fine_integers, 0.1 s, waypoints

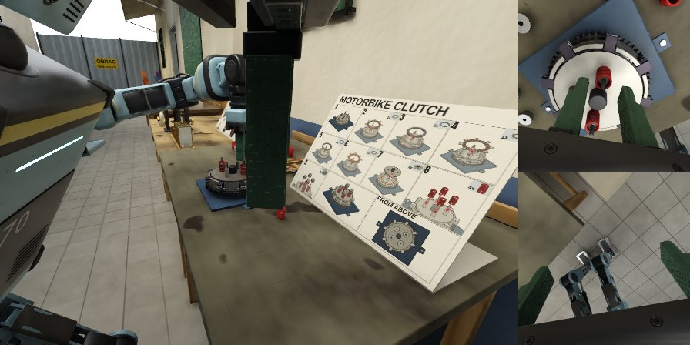R 398 -338 253, 0 0 -100, -35 -94 0, 110. L 488 225 113, -1 0 -100, -55 -84 0, 31. Base. Camera 389 -398 307, 21 91 -36, 98 -22 1
39819,-33842,25271,30903,-5645,12,11000,48797,22550,11310,-30093,8931,98,3133,0,0,0

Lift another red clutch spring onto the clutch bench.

39823,-33792,25269,30955,-5553,10,11000,48703,22581,8910,-30140,8770,124,3133,-82,-1,5
